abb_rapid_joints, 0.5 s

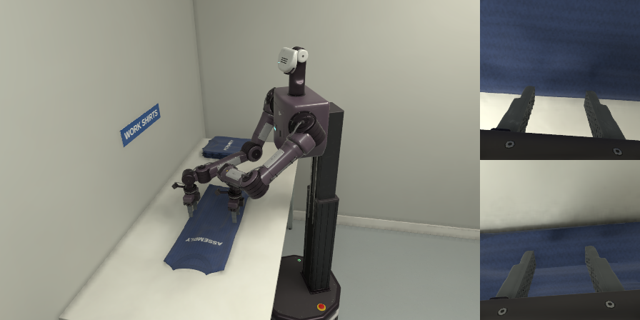R joints 28 -11 -14 54 23 -83 18, 573 -83 857, 0 0 -100, -40 -92 0, 56. L joints 56 16 -95 87 -73 -32 134, 359 13 854, 0 0 -100, -40 -92 0, 56. Torso joints 875. Base. Camera 553 1379 1909, -15 -87 -47, -98 19 -4
T_ROB_R: MoveAbsJ [28.4,-10.9,-13.9,53.7,22.8,-83.1,18.4], vmax, fine, tool0;
T_ROB_R: g_MoveTo 55.9;
T_ROB_L: MoveAbsJ [56.1,16.0,-95.0,87.1,-72.9,-32.0,134.0], vmax, fine, tool0;
T_ROB_L: g_MoveTo 56.0;
Set_torso [875.4];
Set_base [0.0,0.0,0.0];

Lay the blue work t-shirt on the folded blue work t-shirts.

T_ROB_R: MoveAbsJ [29.4,-10.7,-12.4,49.1,16.1,-79.3,23.8], vmax, fine, tool0;
T_ROB_L: MoveAbsJ [54.7,15.1,-96.2,83.5,-69.5,-32.3,130.7], vmax, fine, tool0;
Set_base [0.0,0.1,0.0];
